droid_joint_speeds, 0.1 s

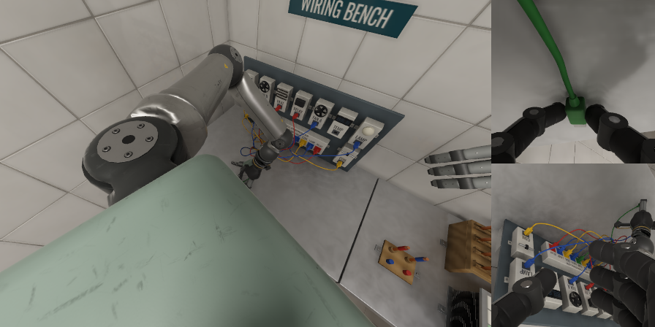R joints 130 41 -108 110 -58 36 22, 503 -74 1298, 5 44 -89, -87 46 18, 27, tips 0 -23 145, 23 21 146, 0 21 146, -23 21 146. L joints 88 40 -135 105 -69 4 -141, 308 336 869, -44 22 -87, -39 -92 -3, 14, tips 0 19 145, 23 -103 129, 0 -13 147, -23 -102 130. Torso joints 860. Base. Camera 99 53 1573, 35 42 -84, 77 -64 0

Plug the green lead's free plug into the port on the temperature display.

[0.01, 0.01, 0.00, 0.02, 0.00, 0.00, 0.00, 0.79, 0.000, 0.000, 0.000, 0.000, 0.000, 0.000, 0.000, 0.000, 0.000, 0.000, 0.000, 0.000, 0.07, 0.04, 0.02, 0.09, -0.06, 0.02, 0.03, 1.00, 0.000, -0.143, -0.068, 0.000, 0.040, 0.030, 0.000, 0.196, -0.126, 0.000, 0.025, 0.023, 0.001, 0.000, 0.000, 0.00]
